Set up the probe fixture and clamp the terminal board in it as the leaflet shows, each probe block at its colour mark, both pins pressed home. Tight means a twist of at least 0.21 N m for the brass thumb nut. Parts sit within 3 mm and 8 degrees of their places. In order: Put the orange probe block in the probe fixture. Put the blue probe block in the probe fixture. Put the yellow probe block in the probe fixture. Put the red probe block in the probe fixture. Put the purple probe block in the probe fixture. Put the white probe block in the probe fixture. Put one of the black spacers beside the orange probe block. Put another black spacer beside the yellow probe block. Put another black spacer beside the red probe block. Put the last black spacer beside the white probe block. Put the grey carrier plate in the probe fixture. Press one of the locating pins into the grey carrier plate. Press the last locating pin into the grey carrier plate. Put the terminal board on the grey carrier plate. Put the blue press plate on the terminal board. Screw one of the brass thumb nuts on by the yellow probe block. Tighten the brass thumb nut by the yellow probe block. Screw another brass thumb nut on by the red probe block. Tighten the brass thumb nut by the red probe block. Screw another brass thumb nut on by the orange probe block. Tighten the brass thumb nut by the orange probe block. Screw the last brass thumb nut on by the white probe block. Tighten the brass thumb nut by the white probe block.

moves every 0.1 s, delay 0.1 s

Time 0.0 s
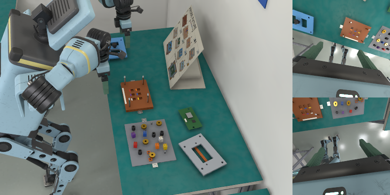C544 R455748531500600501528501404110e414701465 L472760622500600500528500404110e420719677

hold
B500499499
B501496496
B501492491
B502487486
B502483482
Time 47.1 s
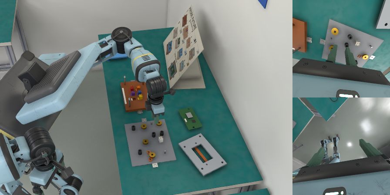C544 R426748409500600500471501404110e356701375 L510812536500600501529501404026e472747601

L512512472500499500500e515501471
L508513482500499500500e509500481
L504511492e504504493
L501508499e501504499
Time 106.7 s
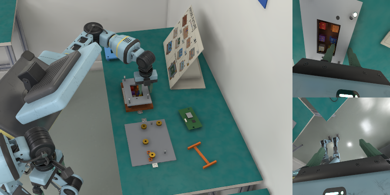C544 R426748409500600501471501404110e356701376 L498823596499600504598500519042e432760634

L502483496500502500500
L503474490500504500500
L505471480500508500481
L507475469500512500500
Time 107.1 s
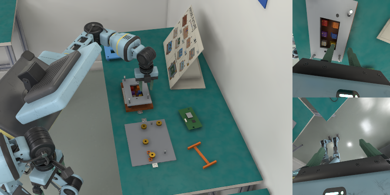C544 R426748409500600501471501404110e356701376 L499814593499600504599500515040e433759633

L509482461500516501500
L511489458499518501500
L511496456499518501500
L510500455499518500500e532497479
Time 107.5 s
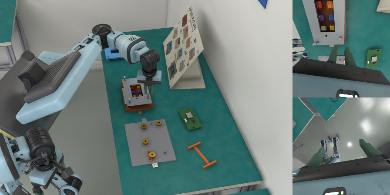C544 R426748409500600500471501404110e356701376 L503807577499600503600501490023e445758628

L510502455499518500500e532495476
L511503456499518500500e530496476
L510504456499519500500
L510504455499519500500
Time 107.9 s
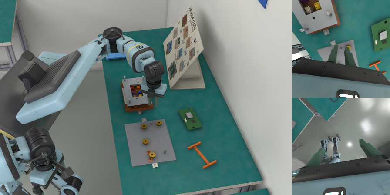C544 R426748409500600501471501404110e356701376 L508808557500600503593501464023e459757618

L510503455499518500500
L511504456500518500500
L511504456499518500500
L510505455499518500500
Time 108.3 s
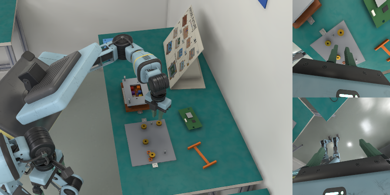C544 R426748409500600500471501404110e356701376 L512810538500600502580501439023e471757604

L510506455499518500500e520500463
L511507455499519500500e518499462
L511510457499518500500
L509514461500516500500
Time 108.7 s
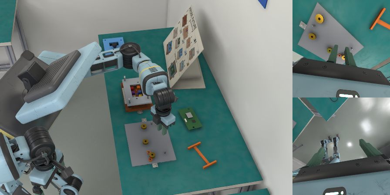C544 R426748409500600500471500404110e356701376 L517813518499600501560501420023e480757588

L508515468499513499500
L505518477499509499500
L503517487500506499500
L501513494
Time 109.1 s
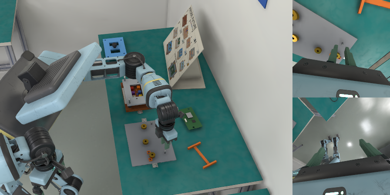C544 R426748409500600501471501404110e356701376 L520820506500600501545501411023e485761575

L500508499
hold
hold
hold
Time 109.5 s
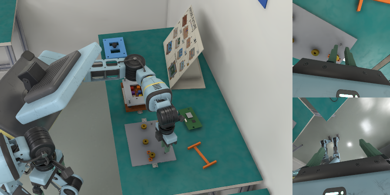C544 R426748409500600501471501404110e356701376 L520822505500600501544501410023e485763573

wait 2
L500503500
L501507500
L501512501
L500513501
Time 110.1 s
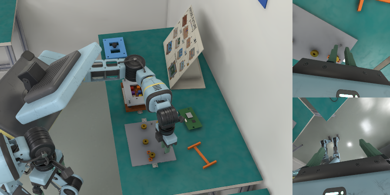C544 R426748409500600501471501404110e356701376 L520825505501600501544500410023e485764573

L500511500
L500507500
L500504500
L500501500
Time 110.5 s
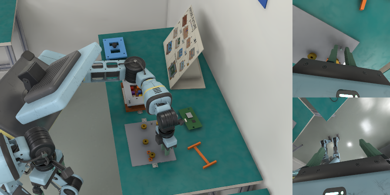C544 R426748409500600501471501404110e356701376 L520829505500600501544501410023e485766573

hold
L500499500500500500478
hold
L500500500
hold
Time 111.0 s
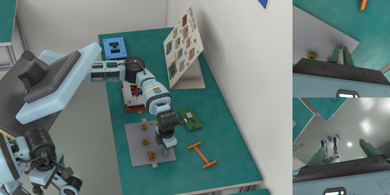C544 R426748409500600501471501404110e356701376 L520829505500600501544501410008e485766573

L500499500
L500495501
L499489504e499492506
L495483512500501500500e497488515
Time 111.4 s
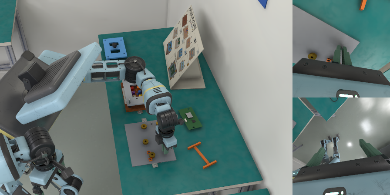C544 R426748409500600501471501404110e356701376 L520828505500600501544501410007e485766573

L490480522500502501500
L486480532500503501500
L484483539500504501500
L482486544500505500500
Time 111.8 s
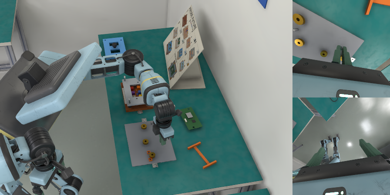C544 R426748409500600501471501404110e356701376 L517820514500600501541500409007e482761583

L480489546500505500500
L480491547500504501500e474494544
L480492548500504501500e471494542
L480493548501504501500
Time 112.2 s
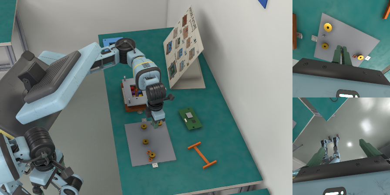C544 R426748409500600501471501404110e356701376 L508815534500600500535500406007e472759602

L480494547501505501500
L481494547500505500500
L481494547500504500500
L480496548500504500500
